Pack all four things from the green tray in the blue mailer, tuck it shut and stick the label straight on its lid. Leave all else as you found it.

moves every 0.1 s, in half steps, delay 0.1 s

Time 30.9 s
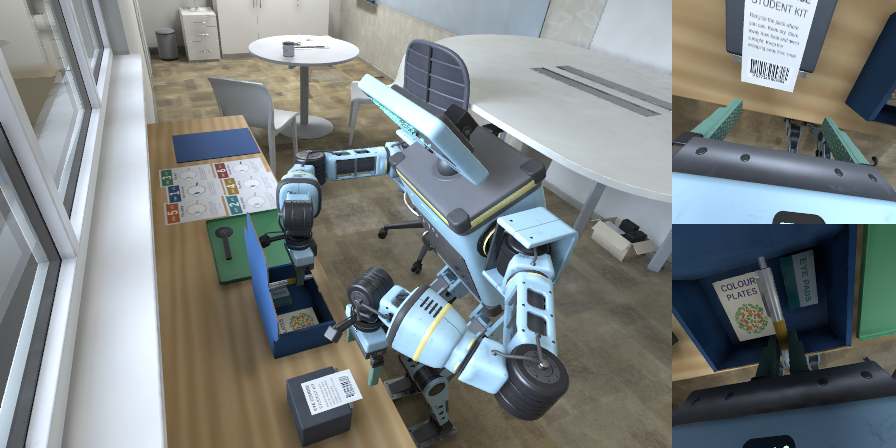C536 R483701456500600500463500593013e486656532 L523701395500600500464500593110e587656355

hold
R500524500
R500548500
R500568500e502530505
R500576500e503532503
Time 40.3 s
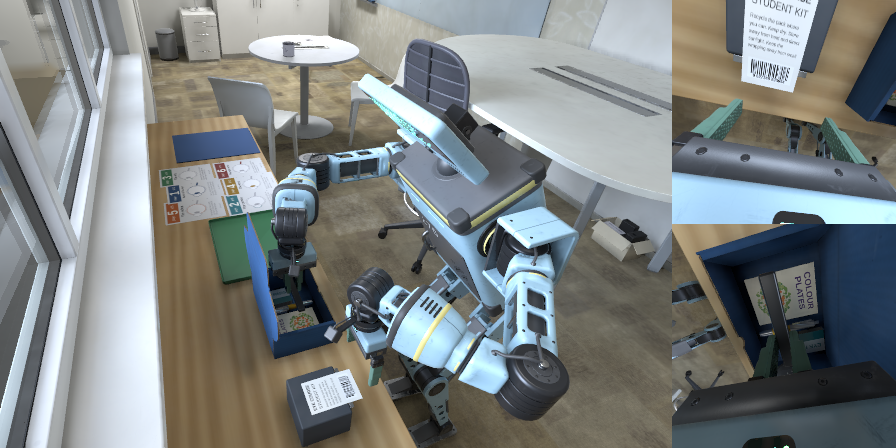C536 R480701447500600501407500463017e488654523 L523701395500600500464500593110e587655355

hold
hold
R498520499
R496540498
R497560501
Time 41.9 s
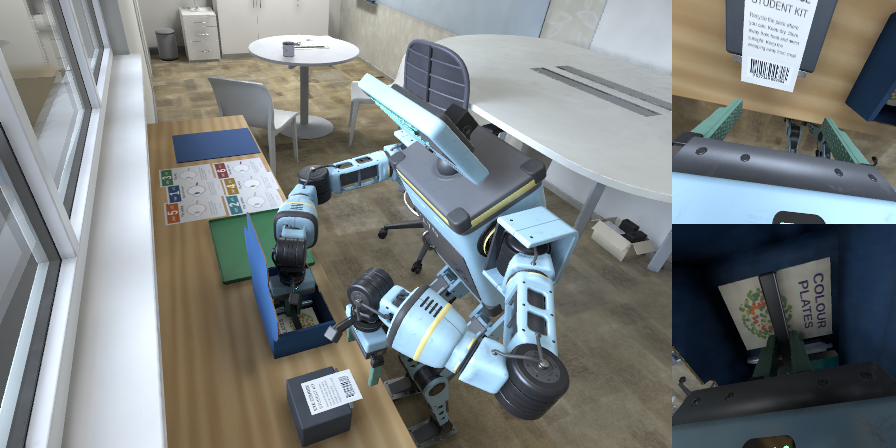C536 R479722447500600500407500463017e489665523 L523701395500600500464500593110e587655355

L500500500500500500460
L500500500500500500460
L500500500500500500460
hold
hold
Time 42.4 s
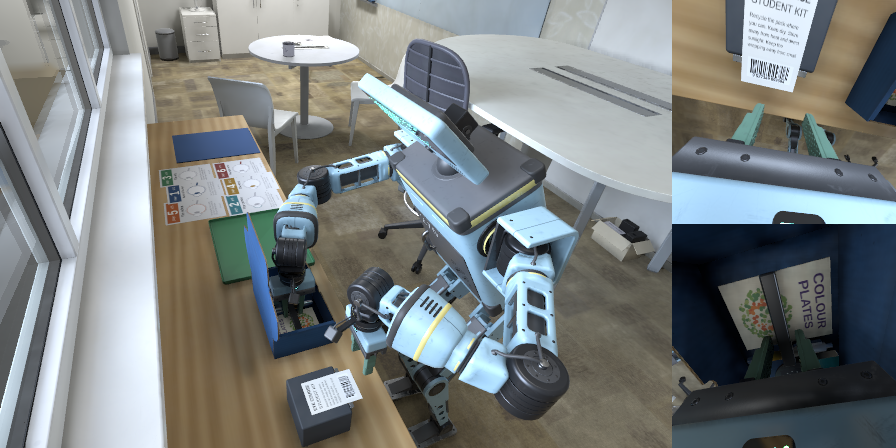C536 R479722447500600500407500463031e489665523 L523701395500600500464500593047e587655355

hold
R500488500 L496496500500504500500
R500466500 L486490502501512503500
R499436502 L476484505501522503500
R499412502 L467478505503530503500
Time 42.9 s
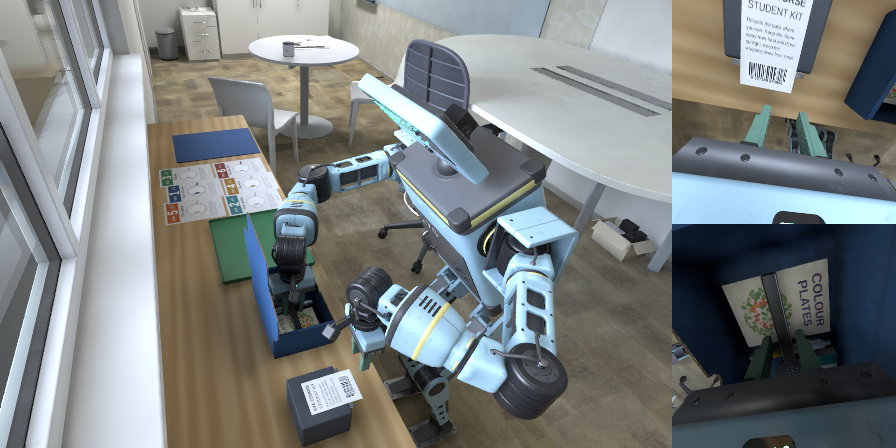C536 R479720447500600500407500463031e489663523 L522700395500600500466500594036e586655355

R495404515e492448512 L462474507502536505500
R488410536e488450532 L462472507502538505500
R479416556e486458551 L460470506502536505500
R476422568e486462560 L459472508502536505500
R474428572e488462560 L461474509502536505500
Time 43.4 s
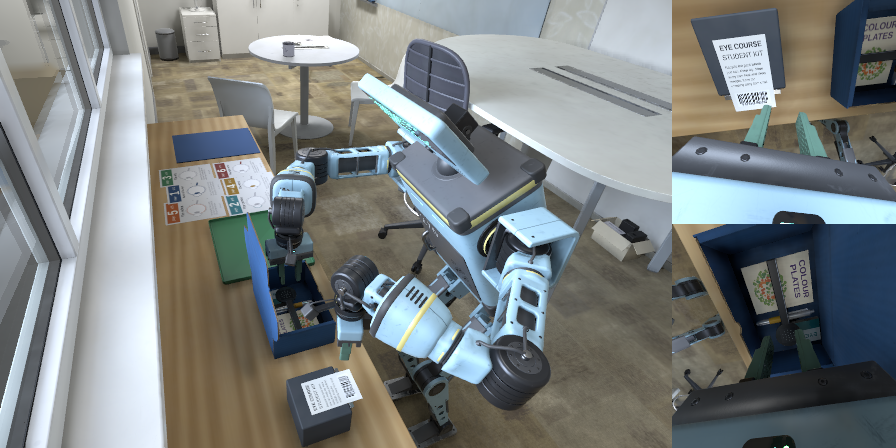C536 R477694454500600500407500463031e486651530 L511693396496600503500497600036e579653358

R474428572e493446563 L462474507502536505500
R474426572e500444564 L461472504502538505500e485492509
R474424572e504440563 L460470506501538507500e474486514
R463438567498500499500e506456555 L461474509502536505500
R442444555493500497500e505474542 L461472509502536505500
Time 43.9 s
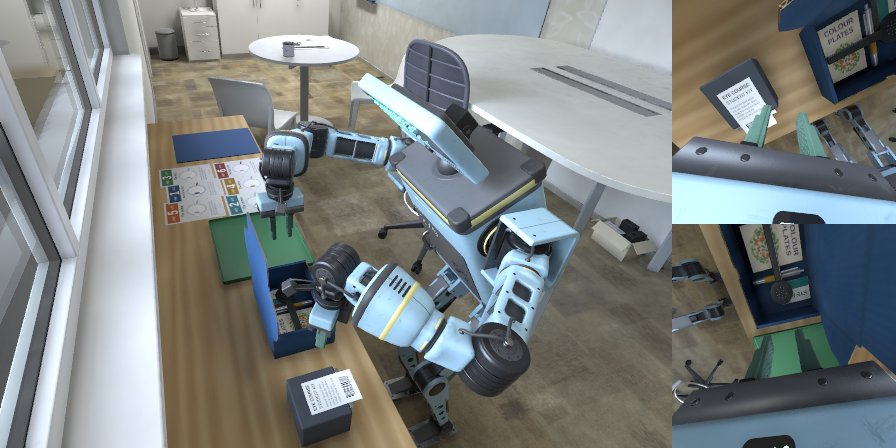C536 R469674474500600500407500463031e485637547 L500685398493599507535496593036e571650362

R423466535485500493500e500496520 L460472506502536505500
R410490510478500490500e496514498 L460474506502536505500
R416504493478500490500e497514481 L460472506502536505500
R437510489483500494500 L462472507502538505500
R462508492490500498500 L464474508502538505500
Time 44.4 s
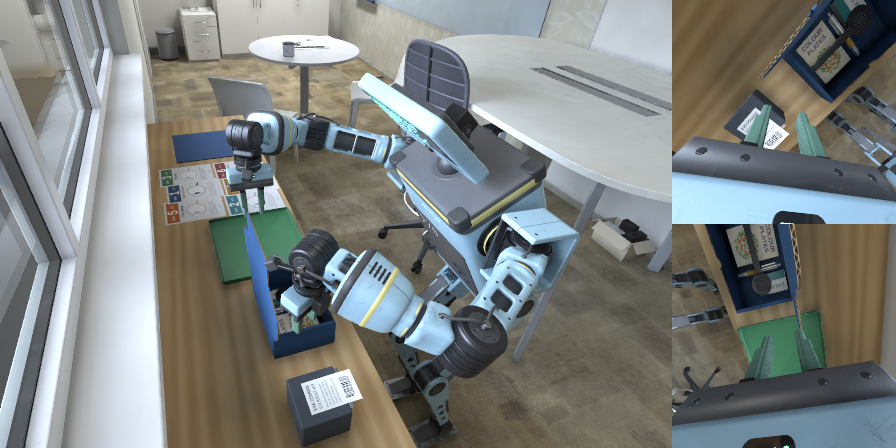C536 R449666482507599485407501463031e485636551 L489677400492599512565496575036e562646368

R485502495 L462470507503536508500
L462472507501536507500
L462474507502536505500
L468478507502530505500
L476484505500522504500
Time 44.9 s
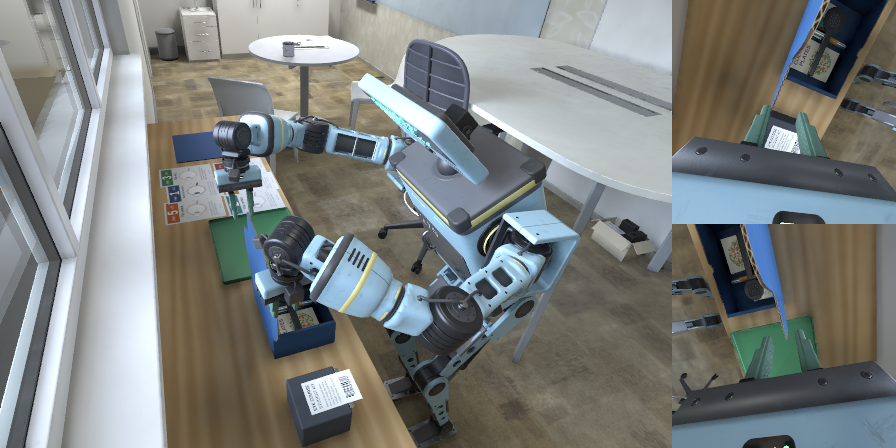C536 R444667481508598481407500463031e485637549 L479670402492598518588498548036e553643377

L487488501501514503500
hold
hold
L500502500
hold
hold
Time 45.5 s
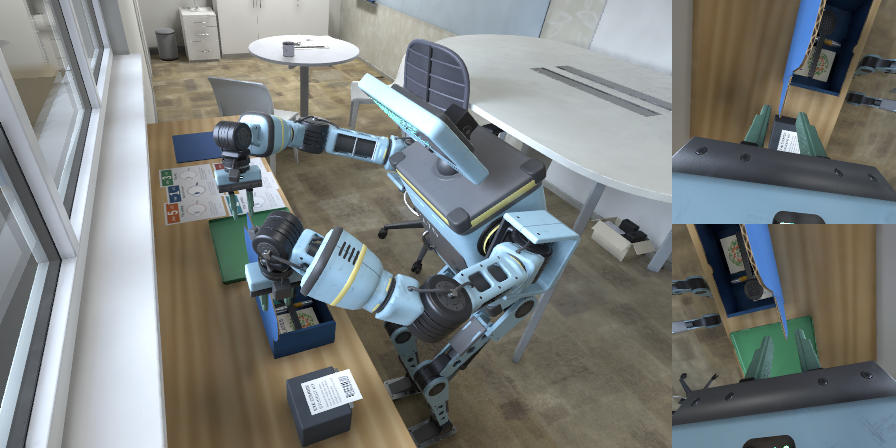C536 R444667481508598481407500463031e485637549 L475667403492598520593500537036e550641380

R503518497 L499514502500502500496
R506536492500502500500 L499530506
R507550490 L499544508
R507552490 L496550509e503520493
R504546491 L497546507
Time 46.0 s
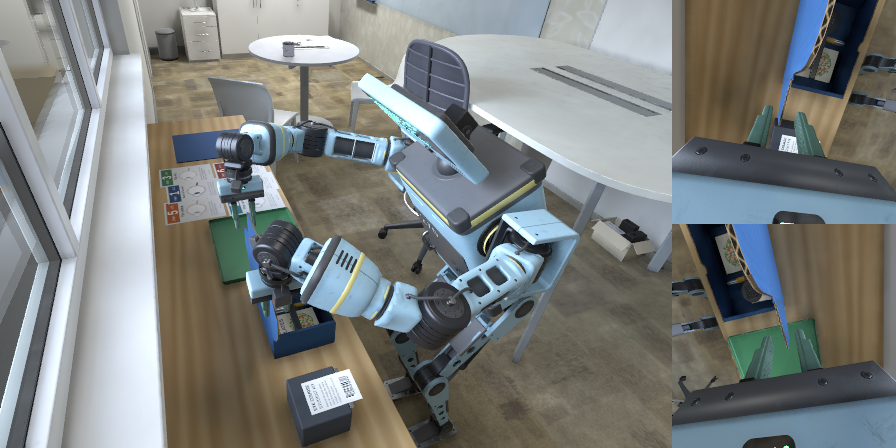C536 R445676479507598481407500464031e484640550 L475675404492598520593500536032e550645379

R503534493 L499534508
R502520495 L498520504
R501506498 L499506502
hold
hold
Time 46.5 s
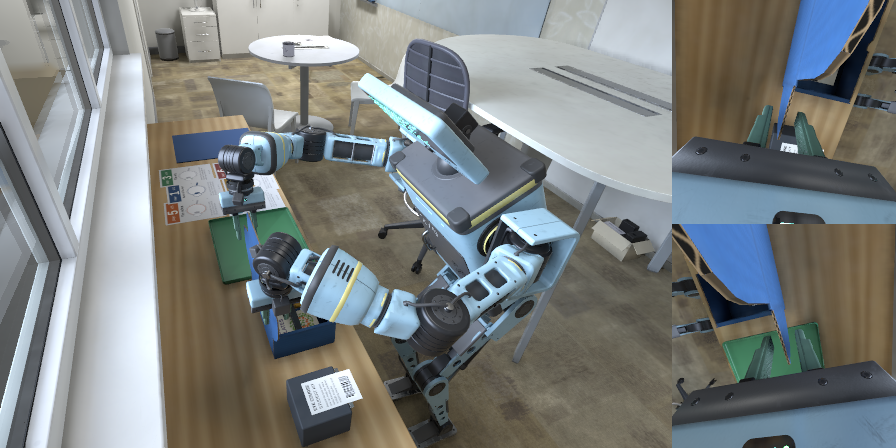C536 R446682477507598481407500464031e484645550 L474681406492598520593500536032e551648379

R500500500500500500469 L500500500500500500468
hold
hold
hold
hold
